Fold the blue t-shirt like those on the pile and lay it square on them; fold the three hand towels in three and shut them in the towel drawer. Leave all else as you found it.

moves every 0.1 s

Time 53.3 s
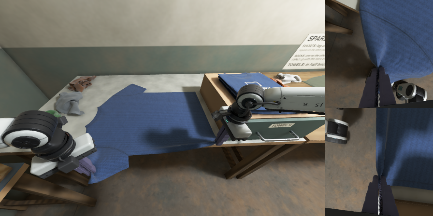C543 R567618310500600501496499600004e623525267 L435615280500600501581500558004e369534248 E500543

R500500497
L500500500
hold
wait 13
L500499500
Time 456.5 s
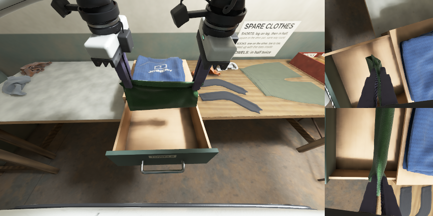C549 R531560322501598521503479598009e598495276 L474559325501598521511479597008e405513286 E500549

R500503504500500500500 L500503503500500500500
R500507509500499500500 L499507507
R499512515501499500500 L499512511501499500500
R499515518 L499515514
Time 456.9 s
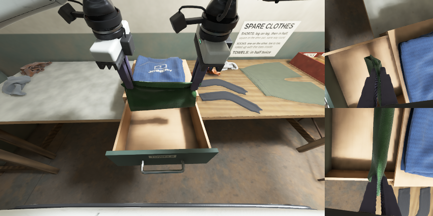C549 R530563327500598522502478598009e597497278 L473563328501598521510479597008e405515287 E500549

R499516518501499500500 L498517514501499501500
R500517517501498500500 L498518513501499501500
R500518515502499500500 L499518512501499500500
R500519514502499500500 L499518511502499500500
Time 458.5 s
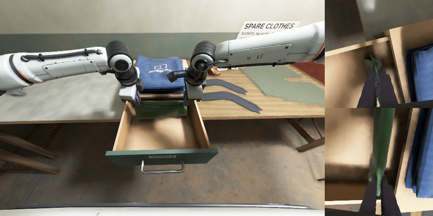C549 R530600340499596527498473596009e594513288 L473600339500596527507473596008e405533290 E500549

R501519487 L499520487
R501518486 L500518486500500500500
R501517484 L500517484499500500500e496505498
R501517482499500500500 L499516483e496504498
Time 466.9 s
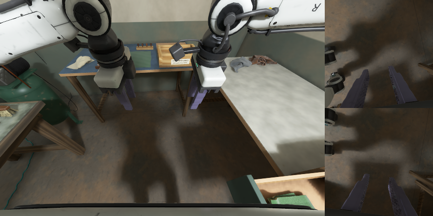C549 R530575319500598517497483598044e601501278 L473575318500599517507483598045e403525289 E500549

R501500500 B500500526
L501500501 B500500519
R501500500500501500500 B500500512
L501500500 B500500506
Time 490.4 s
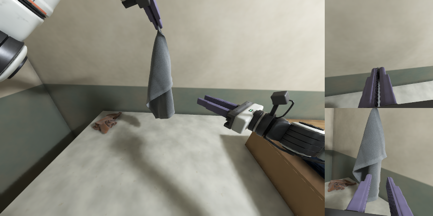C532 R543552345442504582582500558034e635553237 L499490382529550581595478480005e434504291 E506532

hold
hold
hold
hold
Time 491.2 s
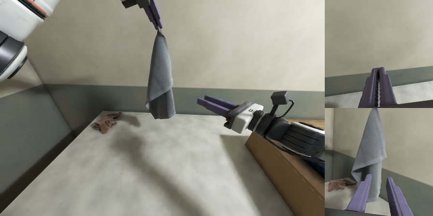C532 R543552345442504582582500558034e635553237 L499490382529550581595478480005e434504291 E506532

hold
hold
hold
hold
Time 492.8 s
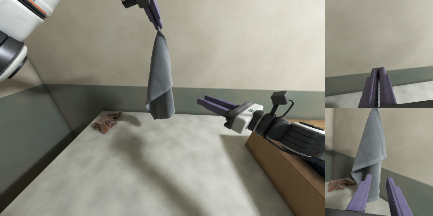C532 R543552345442504582582500558034e635553237 L499490382529550581595478480005e434504291 E506532

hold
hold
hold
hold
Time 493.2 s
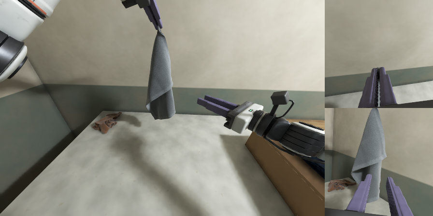C532 R543552345442504582582500558034e635553237 L499490382529550581595478480005e434504291 E506532

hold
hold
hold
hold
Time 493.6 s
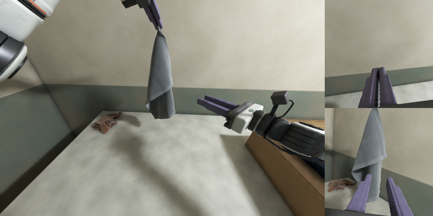C532 R543552345442504582582500558034e635553237 L499490382529550581595478480005e434504291 E506532

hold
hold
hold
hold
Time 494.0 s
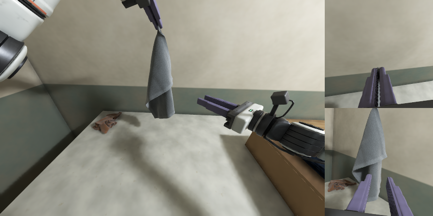C532 R543552345442504582582500558034e635553237 L499490382529550581595478480005e434504291 E506532

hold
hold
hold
L500500500501502502500
R500499500500499500500e500504499 L501500500502505504500
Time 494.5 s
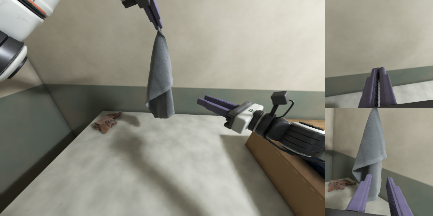C532 R543552345442504582582500558034e635553237 L499490382529550581595479478005e434504292 E506532

R500498500500498500500 L501500500503507506500
R499498499500498500500 L501499500504509507500
R499498499501498500500 L501500500505510508500
R500499499500497500500 L500500501505509509500
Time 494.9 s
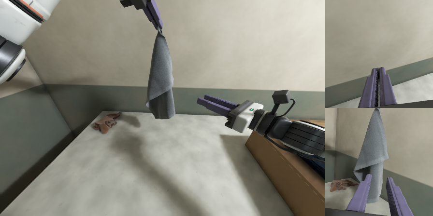C532 R542551345440503580580500560034e635553237 L500490382534549580593491465005e432505292 E506532

R500499499500497500500 L500500501505509509500
R500498499500497500500 L501500500504510509500
R499499499 L501500500504510508500
R499498499500498500500e501497499 L501500501505509508500
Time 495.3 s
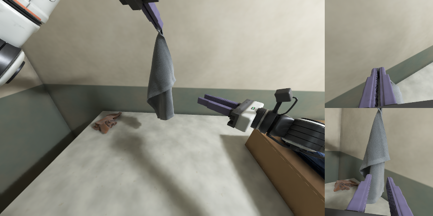C532 R542551345437503577577500563034e635550236 L500490382539549578588505453005e430507292 E506532

R499498499500497500500e500494501 L501500501505509509500
R500498499500497500500e501493499 L501500500505509509500
R499498499500497500500e500491501 L501500500505509508500
R498499499500497500500 L500500500504509508500
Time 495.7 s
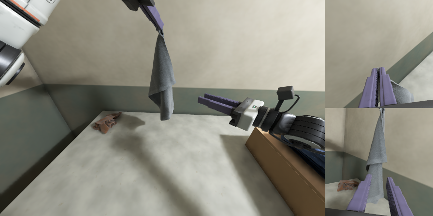C532 R542550344433503574574500567034e635547236 L500490382544548576578522441005e429507293 E506532

R499499499500498500500 L500500501504510509500
R500498500500498500500 L501500501504510509500
R499498500500497500500 L501500501505509509500
R498498499500497500500 L501500500505509508500
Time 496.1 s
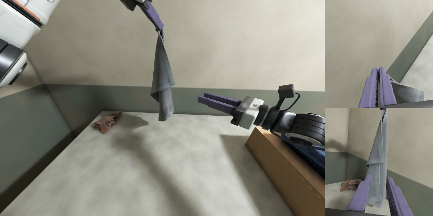C532 R542549344431503572572500569034e635542237 L500490383548549573566534433005e431507293 E506532

R499499499500497500500 L501501500505509508500
R500499499 L501500501506509508500
R499498500500498500500 L501500501507509507500
R499499499500497500500 L501501500507510507500
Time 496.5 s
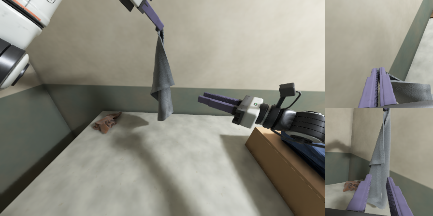C532 R541549344428503569569500572034e635538237 L501490383552549570549549428005e430508293 E506532

R499499500500497499500 L500500501506510507500
R499499500500497499500 L500499501506509507500
R498498499500497500500 L501500500507509507500
R499498499500498500500 L501501500507509507500
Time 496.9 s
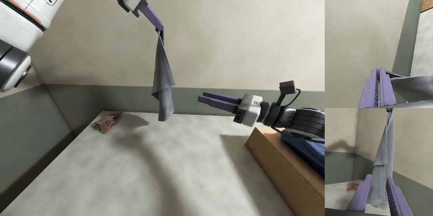C532 R540548343424504565565500576034e634534238 L501490383557548566532561428005e430509294 E506532

R499498500500498500500 L500500501507509507500
R498498500500497500500 L501500501507510507495
R498498500500497500500 L501500501506510507500
R499498500500497500500 L501501500506509507500
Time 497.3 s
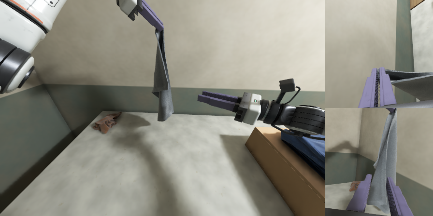C532 R540547343422504562562499578034e633531239 L501491384561548562514571431005e432509294 E506532

R499499500 L501500500507509507500
R498498499500498500500 L500500501507509507500
R498498499500497500500 L501500501507509507500
R498498500500497500500 L501500500506509507500
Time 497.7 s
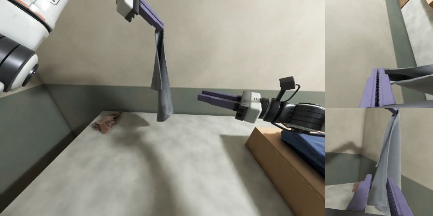C532 R539546343420504560560500580034e632529240 L502491384564549559499578437003e434508294 E506532

R499499500500498500500 L500500500505507506500
R499499500500498500500 L501500500504505504500
L500499500502503502500
L500499500501501501500
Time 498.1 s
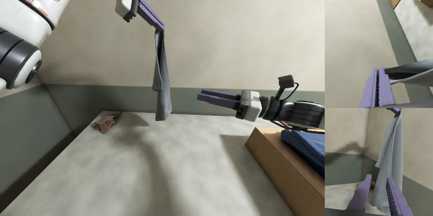C532 R539546343418504557557500582034e632528241 L502491384566550556487581443003e437507293 E506532

L500500500
hold
hold
hold
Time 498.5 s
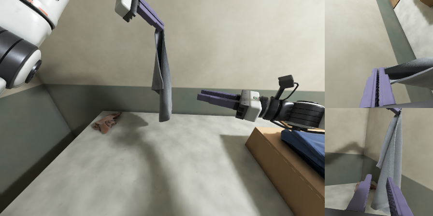C532 R539546343418504557557500582034e632528241 L502491384566550556486581444003e437507293 E506532

hold
hold
hold
hold
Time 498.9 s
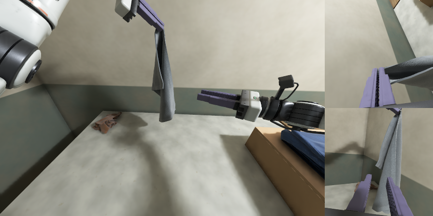C532 R539546343418504557557500582034e632528241 L502491384566550556486581444003e437507293 E506532

hold
hold
hold
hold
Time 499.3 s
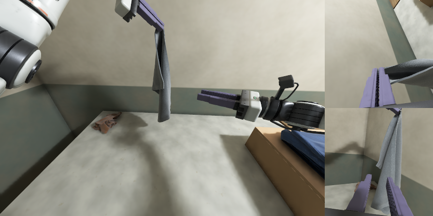C532 R539546343418504557557500582034e632528241 L502491384566550556486581444003e437507293 E506532

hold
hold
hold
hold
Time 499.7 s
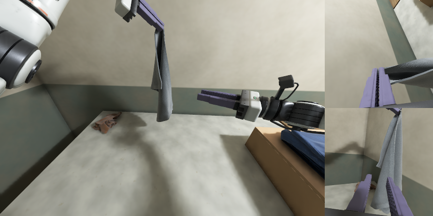C532 R539546343418504557557500582034e632528241 L502491384566550556486581444003e437507293 E506532

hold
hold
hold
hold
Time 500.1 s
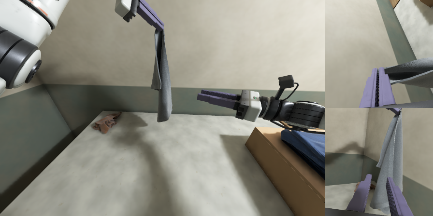C532 R539546343418504557557500582034e632528241 L502491384566550556486581444003e437507293 E506532

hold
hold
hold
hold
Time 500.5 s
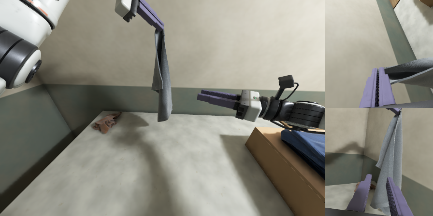C532 R539546343418504557557500582034e632528241 L502491384566550556486581444003e437507293 E506532

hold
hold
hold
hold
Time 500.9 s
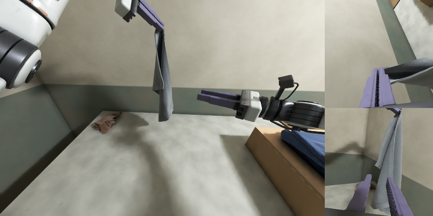C532 R539546343418504557557500582034e632528241 L502491384566550556486581444003e437507293 E506532

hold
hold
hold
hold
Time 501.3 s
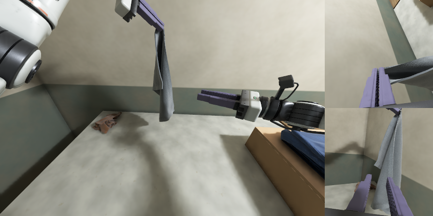C532 R539546343418504557557500582034e632528241 L502491384566550556486581444003e437507293 E506532

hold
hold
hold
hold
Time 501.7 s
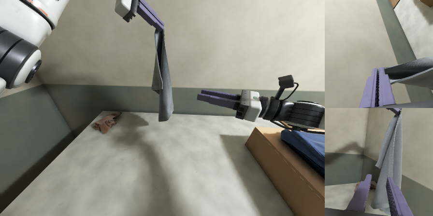C532 R539546343418504557557500582034e632528241 L502491384566550556486581444003e437507293 E506532

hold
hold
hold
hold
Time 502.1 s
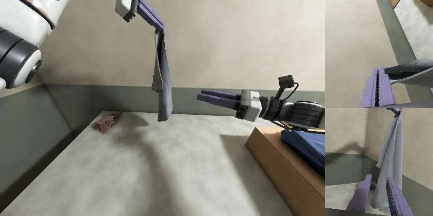C532 R539546343418504557557500582034e632528241 L502491384566550556486581444003e437507293 E506532

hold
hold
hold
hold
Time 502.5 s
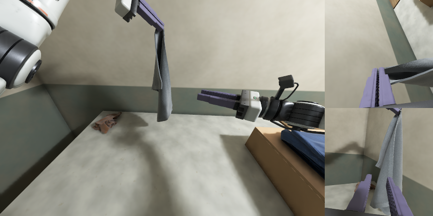C532 R539546343418504557557500582034e632528241 L502491384566550556486581444003e437507293 E506532

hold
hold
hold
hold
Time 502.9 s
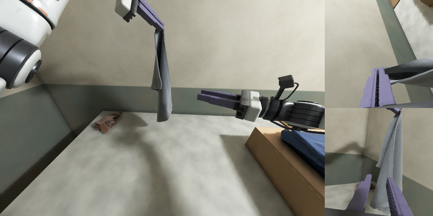C532 R539546343418504557557500582034e632528241 L502491384566550556486581444003e437507293 E506532

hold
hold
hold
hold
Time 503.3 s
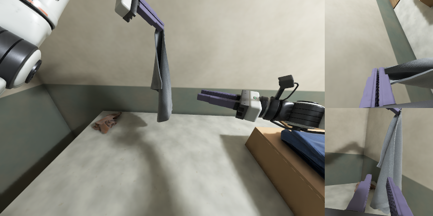C532 R539546343418504557557500582034e632528241 L502491384566550556486581444003e437507293 E506532

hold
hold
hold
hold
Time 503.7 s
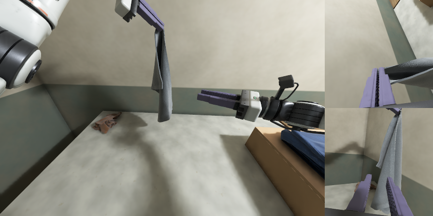C532 R539546343418504557557500582034e632528241 L502491384566550556486581444003e437507293 E506532

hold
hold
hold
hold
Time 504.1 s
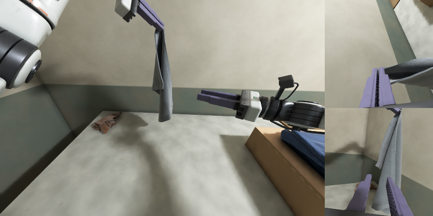C532 R539546343418504557557500582034e632528241 L502491384566550556486581444003e437507293 E506532

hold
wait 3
R496497500499503499500
R490494501497505498500
R484492501496508496500
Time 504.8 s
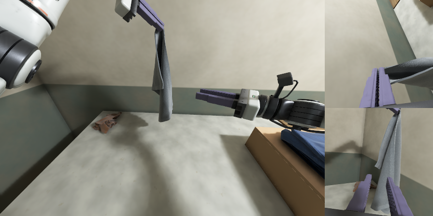C532 R536545343420506560560501580034e631527241 L502491384566550556486581444003e437507293 E506532

R480491502495510495500
R479492502495511494500
R479493502495511494500
R479496501495511494500
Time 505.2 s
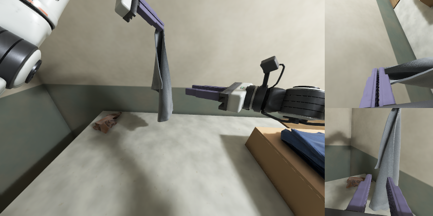C532 R527541344432517571572501569034e628522245 L502491384566550556486581444003e437507293 E506532

R479498502495511495497
R479498504495511496500
R479499507495510496500e475481524
R478501511496509497500e471480525
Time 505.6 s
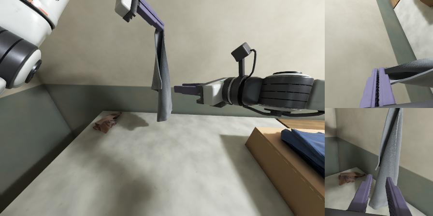C532 R519540346444526579582501558032e620516256 L502491384566550556486581444003e437507293 E506532

R479502516496509497500
R479502520496509497500
R480503521496508497500
R484504518496507498500
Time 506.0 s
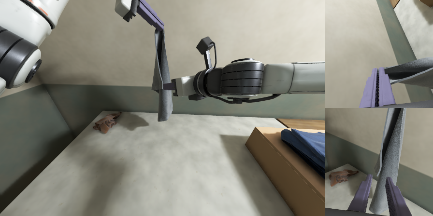C532 R508541354458535584589500545031e605509267 L502491384566550556486581444003e437507293 E506532

R489503513498505499500
R494502507499502499500
hold
hold
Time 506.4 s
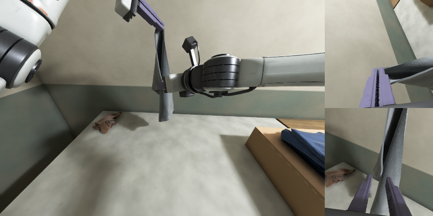C532 R505542358462538585591500541031e599508270 L502491384566550556486581444003e437507293 E506532

hold
hold
hold
hold
